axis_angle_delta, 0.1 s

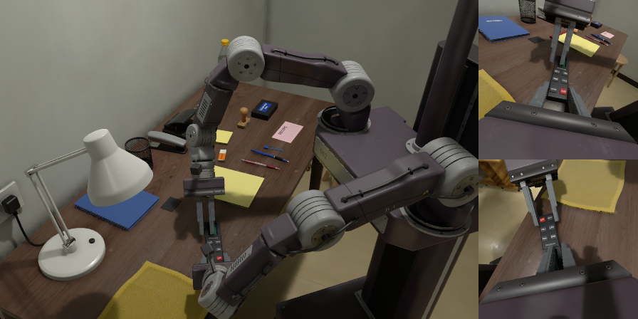R 478 -140 29, 14 59 -80, 97 -24 0, 17. L 484 -44 18, -20 -82 -54, -97 24 0, 43. Camera 679 677 918, -27 -75 -61, -94 33 1

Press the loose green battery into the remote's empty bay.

right position: 0.0 0.0 -0.6; rotation: -0.08 -0.96 -0.27 0.1
left position: 0.0 0.0 0.0; rotation: -0.76 -0.48 0.44 0.1; gripper: 3.7
